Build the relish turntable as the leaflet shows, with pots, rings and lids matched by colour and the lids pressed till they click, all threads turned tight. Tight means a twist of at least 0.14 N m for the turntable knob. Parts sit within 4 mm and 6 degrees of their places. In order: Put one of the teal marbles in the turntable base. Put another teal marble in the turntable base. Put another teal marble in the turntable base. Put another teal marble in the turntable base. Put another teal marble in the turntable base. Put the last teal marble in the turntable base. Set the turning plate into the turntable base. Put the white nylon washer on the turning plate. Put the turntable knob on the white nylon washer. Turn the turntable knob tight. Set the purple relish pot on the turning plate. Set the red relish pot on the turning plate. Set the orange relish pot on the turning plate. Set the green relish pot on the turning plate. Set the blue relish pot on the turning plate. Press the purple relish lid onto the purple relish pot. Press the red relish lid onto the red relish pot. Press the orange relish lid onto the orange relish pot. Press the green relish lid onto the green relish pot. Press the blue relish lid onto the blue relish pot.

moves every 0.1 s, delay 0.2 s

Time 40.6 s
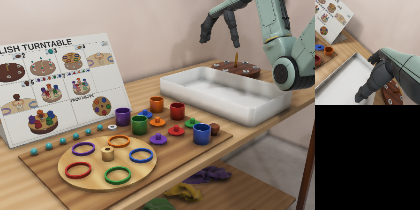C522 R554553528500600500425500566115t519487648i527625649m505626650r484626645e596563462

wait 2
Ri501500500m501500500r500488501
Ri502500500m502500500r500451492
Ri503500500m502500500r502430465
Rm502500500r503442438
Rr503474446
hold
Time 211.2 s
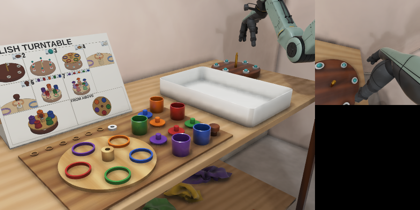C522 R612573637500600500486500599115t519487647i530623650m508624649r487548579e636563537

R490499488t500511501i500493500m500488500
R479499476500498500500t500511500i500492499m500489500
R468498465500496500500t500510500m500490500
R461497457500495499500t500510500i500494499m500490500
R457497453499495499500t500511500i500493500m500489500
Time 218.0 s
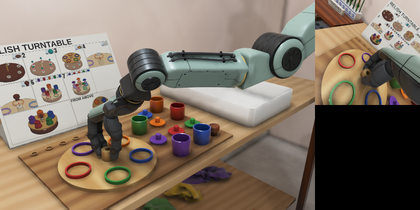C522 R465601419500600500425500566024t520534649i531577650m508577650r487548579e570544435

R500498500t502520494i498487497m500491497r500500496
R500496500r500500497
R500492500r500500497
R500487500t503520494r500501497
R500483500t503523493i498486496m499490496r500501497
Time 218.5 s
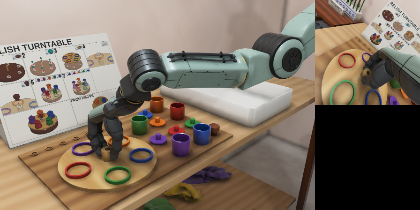C522 R465601419500600500425500566022t519535648i531577650m508576649r487548573e571544435

R500484500t504526491i498484495m499489495r500501497
R501489500t504529490i497483494m499487495
R500494500r500501498
Rm500488495r500502499
Rm500489495r500502499
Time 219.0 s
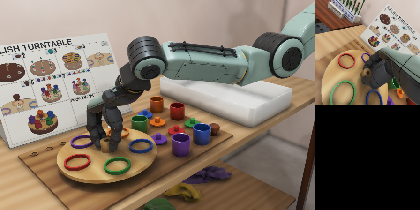C522 R465595419500600500425500566021t519536648i531576650m508575649r487550569e570544435

hold
R501498502
R504494507
R508490513500499500500
R512484520500498500500
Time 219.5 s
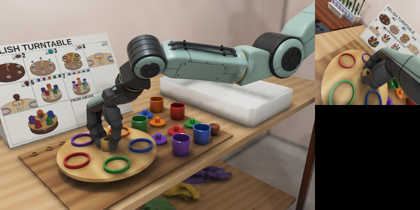C522 R466594420500600500425500566021t520535648i531576650m508575649r487552568e571545436

R516480527500497500500
R518477532500497500500
R520475536500497500500
R522473540500496499500
R524474544501496499500
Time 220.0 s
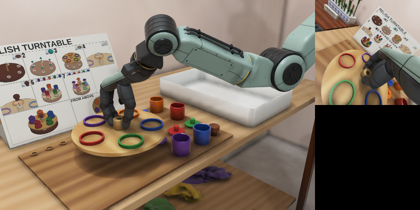C522 R474583435499600500421500562021t520535648i531576650m508575649r487552568e578557445

R525475546501496499500
R526477547500495499500
R526480548500495499500
R527483549500496499500
R527485549500496499500
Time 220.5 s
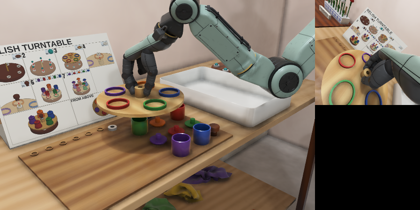C522 R488570460499600500416500554021t520535648i531576650m508575649r487552568e583566458

R527488550500495499500
R527490551500495499500
R528492551501495499500
R528495550501495499500
R528496550500495499500
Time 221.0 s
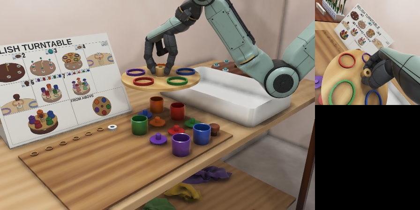C522 R503565488500600500411500546021t520535649i531576650m508575649r487552568e589571473

R528497550500495500500
R529499550500495500500
R530500549500495500500
R530501549500495500500
R530502548500495500500
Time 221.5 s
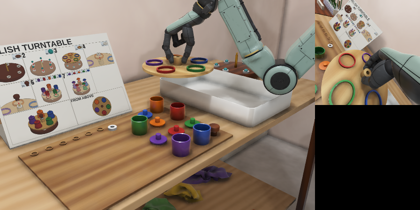C522 R519564516499600500407500537021t520535649i531576650m508575649r487552568e598574489

R531502548501495500500
R532502548501495499500
R533503547500495499500
R533503546500495500500
R533504546500495500500
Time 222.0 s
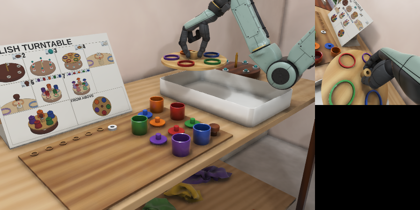C522 R534566540500600500404500528021t520535649i531576650m508575649r487552568e606575501

R534503545500495500500
R535503545501495500500
R535504545501495500500
R535504545500495500500
R535503545500495500500
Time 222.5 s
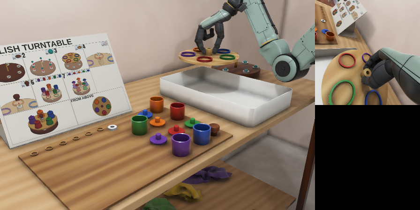C522 R555569569499600500401499517021t520535649i531576650m508575649r487552568e619573517

R535503544501495500500
R535503544501495500500
R536502544500495500500
R536501544500494500500
R536501544501494499500
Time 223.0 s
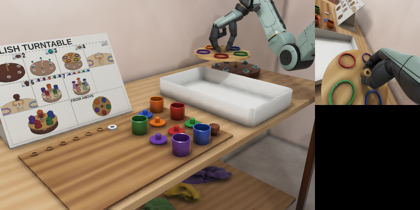C522 R574571594499600500400499507021t520535649i531576650m508575649r487552568e628566532

R535501543501495499500
R534501540501495499500
R529500534501495499500
R520499523501497499500
R511499513
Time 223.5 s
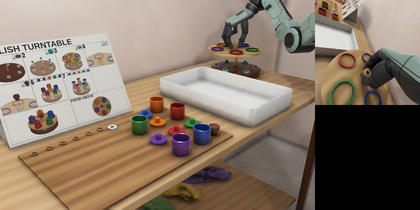C522 R593573617500600500400500495021t520535649i531576650m508575649r487552568e637552547

R504499505
R501498501501499500500
hold
R500499500i498483494m500490496
hold
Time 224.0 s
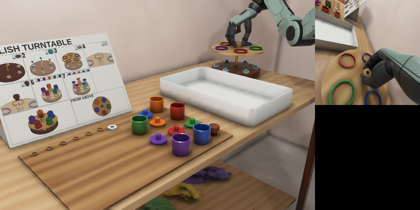C522 R596573621500600501400500494021t520535649i531576650m508575649r487552568e638549549

hold
hold
hold
R500499500499498500500
R500499500499496500500
R500499500500494500500
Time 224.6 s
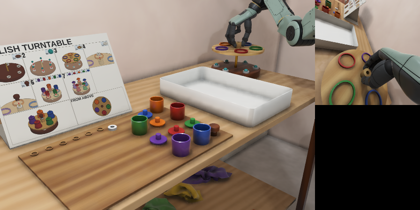C522 R596573621500600500400500493021t520535649i531576650m508575649r487552568e638549550

R500500499499493501500
R500500499499491501500
R500501500499491500500
R499504500499492500500
R499508499500494500500
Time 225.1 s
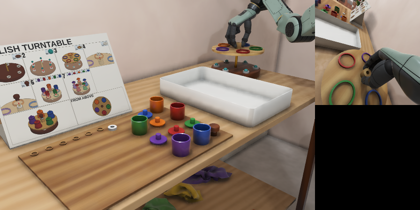C522 R596574620499600499402499480021t520535649i531576650m508575649r487552568e637544553

R500510499500497500500
R500510500500499500500
R501508500
R500506500
R500503500
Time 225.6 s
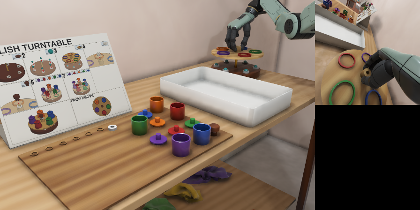C522 R596579620499600498404499472021t520535649i531576650m508575649r487552568e637544553

hold
hold
hold
hold
R500501499500498500500
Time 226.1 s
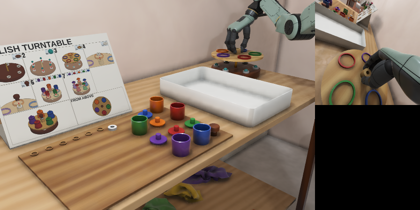C522 R596580621499600498404499472021t520535649i531576650m508575649r487552568e637544553

R500503499500496500500
R500505500500494500500
R500505500500493500500
R500505499500493500500
R500506499500493500500t505529490i497482494m499490496
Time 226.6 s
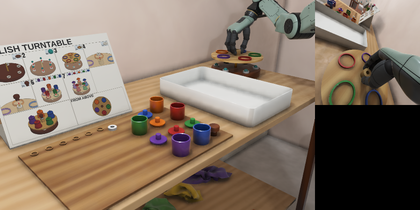C522 R596583621499600498406499466021t520535649i531576650m508575649r487552568e636542554

R500507500500492500500
R500506500500492500500
R500505500500493500500
R500506499500494500500
R500506499500495500500
